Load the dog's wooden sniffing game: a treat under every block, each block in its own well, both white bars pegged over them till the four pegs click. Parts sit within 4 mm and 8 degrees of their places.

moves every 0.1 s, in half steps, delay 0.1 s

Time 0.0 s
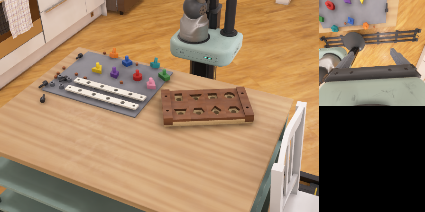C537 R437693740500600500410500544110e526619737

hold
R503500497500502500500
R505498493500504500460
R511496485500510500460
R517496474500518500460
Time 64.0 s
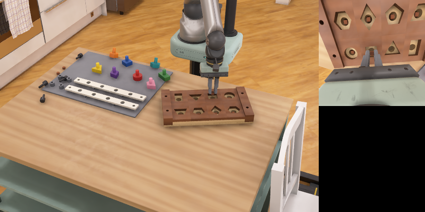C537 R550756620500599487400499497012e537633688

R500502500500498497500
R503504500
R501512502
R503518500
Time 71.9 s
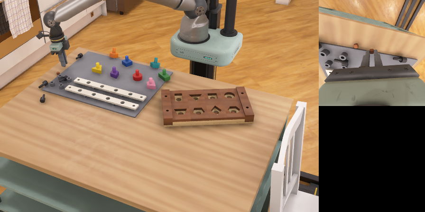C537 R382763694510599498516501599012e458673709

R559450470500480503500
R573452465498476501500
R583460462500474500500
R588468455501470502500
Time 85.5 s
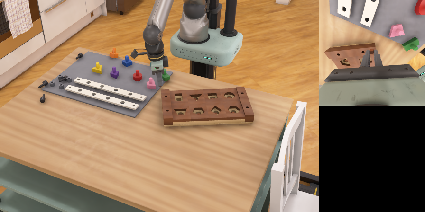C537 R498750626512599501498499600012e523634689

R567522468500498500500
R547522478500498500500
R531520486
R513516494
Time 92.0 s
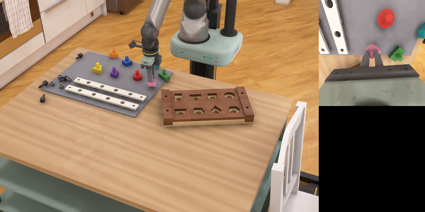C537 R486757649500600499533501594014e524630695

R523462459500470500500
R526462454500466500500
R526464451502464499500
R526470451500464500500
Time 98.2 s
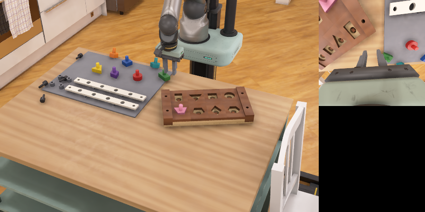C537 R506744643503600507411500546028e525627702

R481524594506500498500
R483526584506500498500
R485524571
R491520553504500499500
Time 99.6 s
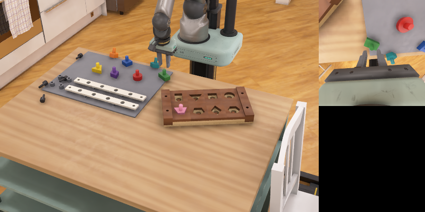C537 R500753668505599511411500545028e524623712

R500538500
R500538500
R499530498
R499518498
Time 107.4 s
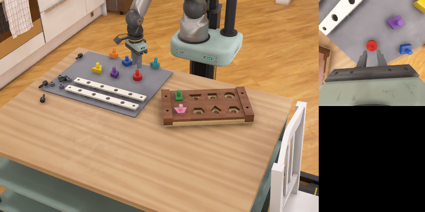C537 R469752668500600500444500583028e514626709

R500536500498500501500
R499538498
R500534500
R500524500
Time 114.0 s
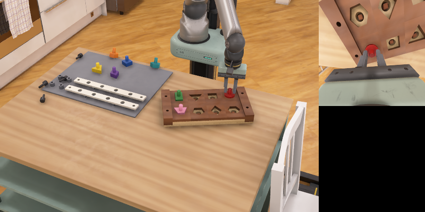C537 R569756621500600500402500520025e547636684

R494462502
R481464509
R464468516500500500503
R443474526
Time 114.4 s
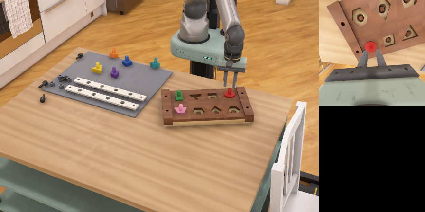C537 R567749622500600500402500520025e545633689

R427482532
R414488535
R407492539
R404494542
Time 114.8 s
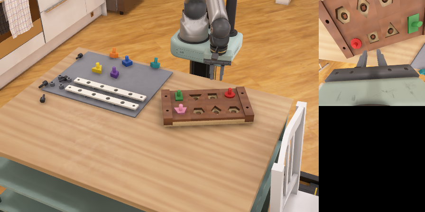C537 R551744629500600500402500520028e539628698

R402498543
R404500542
R404500542
R404500542
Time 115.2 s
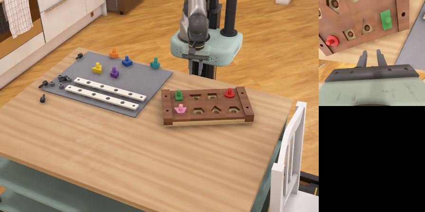C537 R530744638500600500402500520028e533625705

R402500543
R402500543
R404500542
R404500542
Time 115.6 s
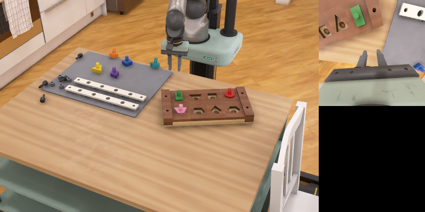C537 R509744647500600500402500520028e528623711

R404500542
R404500542
R404500542
R402500543
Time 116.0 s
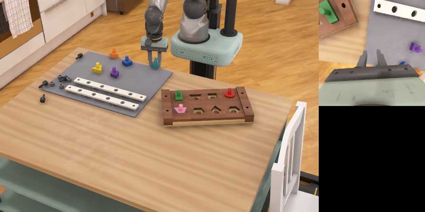C537 R487744656500600500402500520028e522623713

R404504542
R405510540
R407516539
R408522541
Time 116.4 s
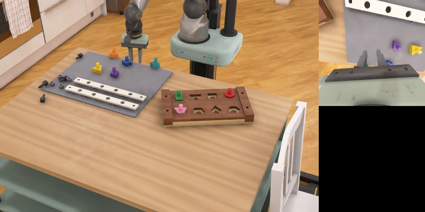C537 R466745665500600500402500520028e514625713

R415526537
R430524529
R446520523
R464514516
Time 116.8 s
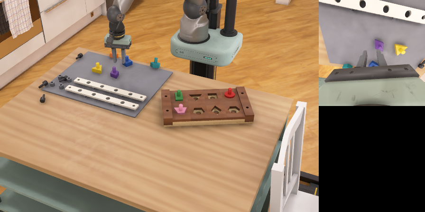C537 R448750673500600500402500520028e503630711

R481508509
R493504504
R498502501500498500500
R500500500
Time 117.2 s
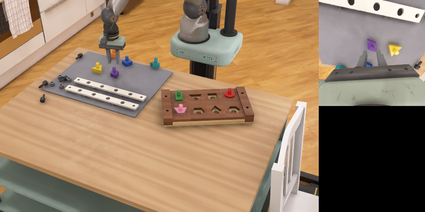C537 R442752675500600500402500520028e499632711

hold
hold
R500508500
R500516497
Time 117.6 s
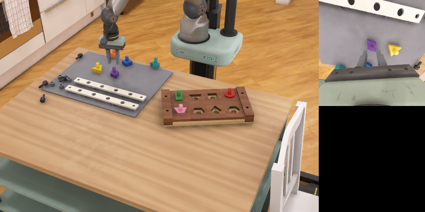C537 R442752675500600500402500519028e499632711

R500528497
R500536497
R499538498500502500500
R500532500
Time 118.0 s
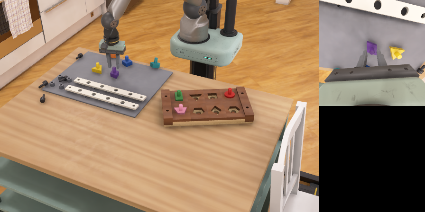C537 R442759675500600500402500519028e496634709

R500520500
R500512500
hold
hold
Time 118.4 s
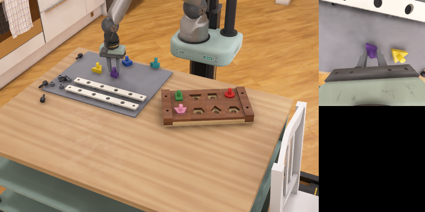C537 R442763675500600500402500520028e493636707

R500500500500500500472
R500500500
hold
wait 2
R500496500
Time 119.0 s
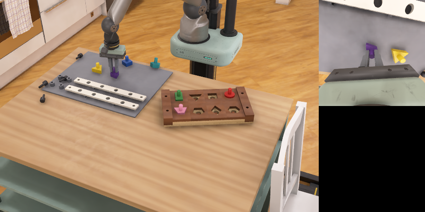C537 R442763675500600500402500520014e493636707

R500494500
R502486499
R505476496
R515462490
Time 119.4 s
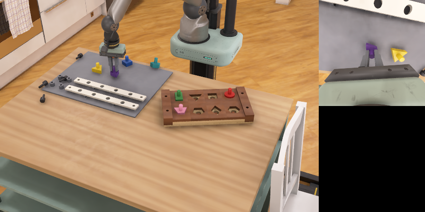C537 R442760675500600500402500520014e494636707

R525452480500502500500
R539444471
R551438464502504499500
R560440456502506499500
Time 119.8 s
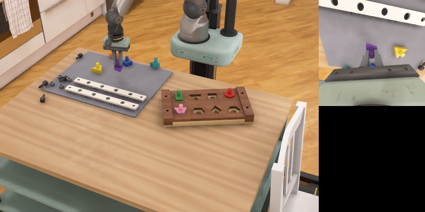C537 R449749670500600500402500521014e502631709

R567446449500506500500
R572458445499504498500
R577470443499504498500
R581484440500506500500
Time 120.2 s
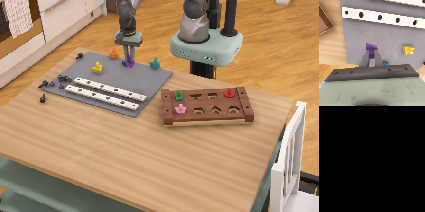C537 R464739659500600500403500525014e513626711

R584494438500508500500
R584500437500506500500
R585500436500506500500
R585500436500506500500
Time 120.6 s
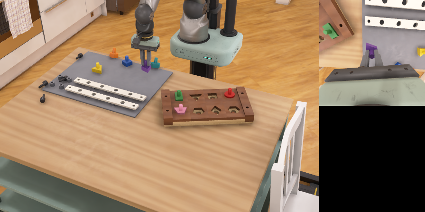C537 R483737645500600500405499530014e520625709

R585500436499506498500
R586500438499506498500
R586500438500506500500
R585500436500506500500
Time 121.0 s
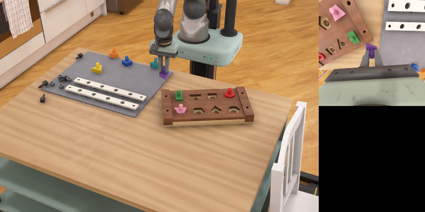C537 R502737632500600500406500535014e524627703

R584500435499508498500
R585502436499508498500
R585502436500506500500
R584506437500506500500
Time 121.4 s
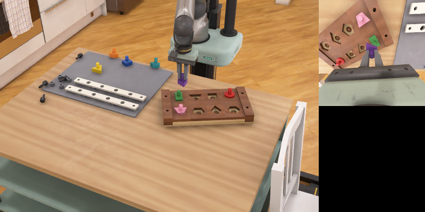C537 R521737618500600500408500540014e529630695

R582514439500506500500
R579524441500506500500
R577532443499506498500
R570540449497504500500
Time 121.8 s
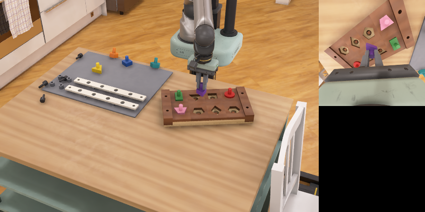C537 R539741604500600501410500544014e536636684

R558544457498504501500
R542542469
R525536480499502498500
R513524491
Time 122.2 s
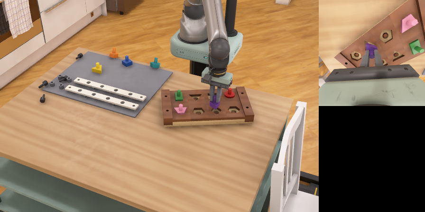C537 R550750596499600500411499547014e542645674

R505514496
R502506499500500500500
R500502500
hold
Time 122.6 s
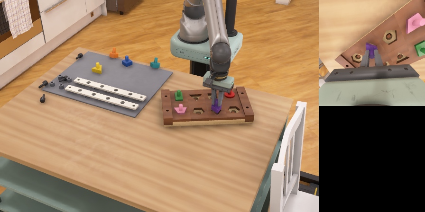C537 R552753595500600500412500547014e542647672

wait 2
R500502503
R501506504
R500510503
R500512500
R500512500
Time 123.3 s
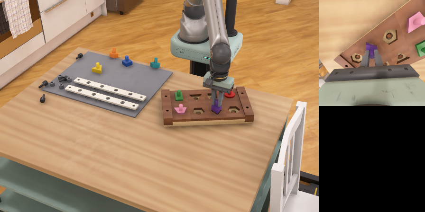C537 R552754596500600500412500547014e543647672

R500510500
R500510500
R500510500
R500510500
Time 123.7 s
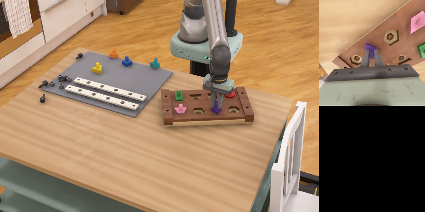C537 R552757596500600500412500547014e543648671

hold
hold
R500500500500500500511
hold
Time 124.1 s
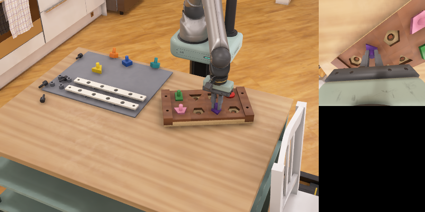C537 R552758596500600500412500547014e543649670

hold
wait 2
R500498500
R500494500
R500484500
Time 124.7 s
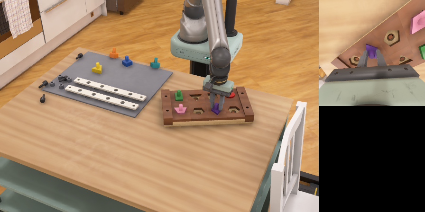C537 R552758596500600500412500547025e543649670

R500476500
R498466501
R497460503
R489460512500502500500
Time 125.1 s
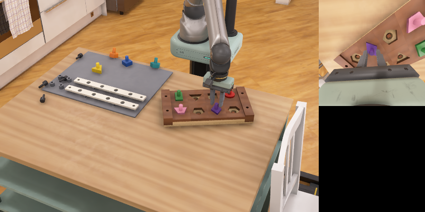C537 R551753596500600500412500547025e542646672

R479460524500506500503
R462464544501508502500
R448468559501512502500
R437474568500514500500
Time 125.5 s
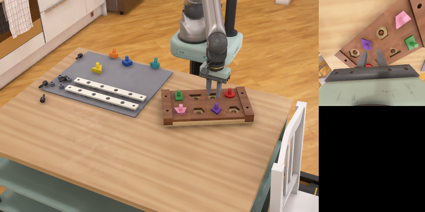C537 R547744601500600500413500550028e541640679

R431480576500514500500
R428486579502516499500
R428492579502516499500
R427498580500516500500
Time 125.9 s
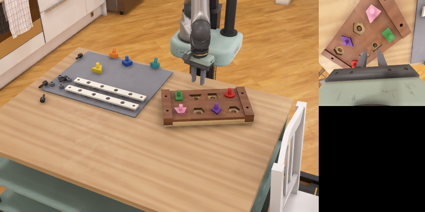C537 R532740617500600500420500560028e536631692

R428500582500516500500
R428500582501516502500
R427500580501516502500
R427500580500516500500
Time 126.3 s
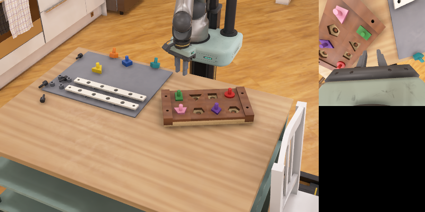C537 R516740635500600500428500569028e532625705

R427500580502516499500
R427500580503516500500
R427500580501516502500
R428500582500516500500
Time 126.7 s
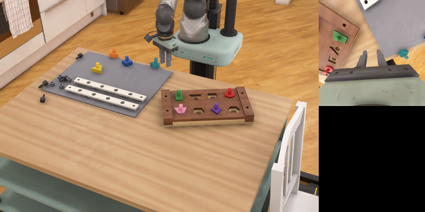C537 R499740653500600500436500577028e529622714

R428500582500516500500
R427500580501516502500
R427502580501516502500
R428508579501516502500
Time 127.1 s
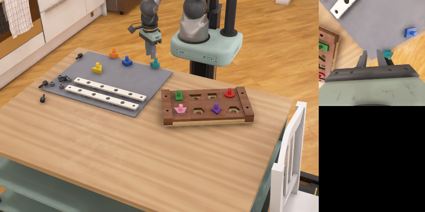C537 R483740670500600500447500585028e527620721

R430516578500516500500
R433528575500514500500
R436538572501514502500
R443538563501512502500
